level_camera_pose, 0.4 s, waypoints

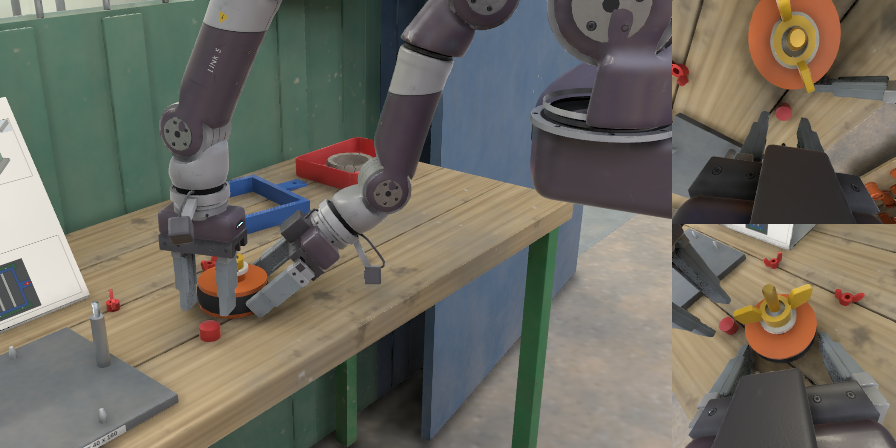R -112 490 967, -77 64 -7, -9 0 100, 94. L -167 459 871, -1 100 0, 96 1 -27, 42. Base. Camera 1312, -1 38 92, 100 1 0
R472623492423564493491500600094 L458615468499600500596501473042 B500500500

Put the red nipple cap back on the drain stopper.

R471623492423564493491500600094 L458622468498600500599502488042
